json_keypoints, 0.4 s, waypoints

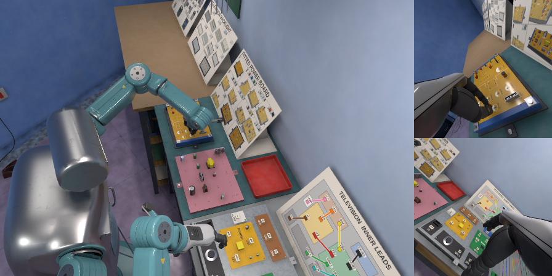R 403 -252 1120, 0 0 -100, 100 0 0, 96, tips 15 -12 123, 21 106 124, 4 106 125. L 525 321 920, -2 5 -100, 24 -97 -5, 0, tips 16 -36 124, 16 -57 125, 6 -45 63. Base. Camera 318 -536 1916, 20 61 -76, 96 -28 3
{"right": {"points": [403.0, -252.2, 1239.8, 345.1, -252.4, 1119.8, 461.1, -252.3, 1119.8], "thumb": [15.0, -12.0, 123.1], "index": [21.2, 105.6, 124.3], "middle": [4.0, 106.3, 125.3]}, "left": {"points": [526.6, 315.2, 1039.7, 527.2, 311.2, 919.4, 522.3, 331.0, 920.4], "thumb": [16.4, -35.5, 124.0], "index": [16.2, -56.9, 124.9], "middle": [6.4, -45.0, 62.8]}, "base": [0.0, 0.0, 0.000]}

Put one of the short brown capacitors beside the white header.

{"right": {"points": [403.6, -252.2, 1239.6, 345.6, -252.2, 1119.6, 461.6, -252.2, 1119.6]}, "left": {"points": [528.8, 320.1, 1021.1, 529.6, 316.4, 900.7, 523.5, 335.4, 901.8], "thumb": [18.1, -48.4, 119.9], "index": [17.8, -45.5, 120.5], "middle": [6.4, -45.0, 62.7]}, "base": [-0.1, 0.1, 0.000]}
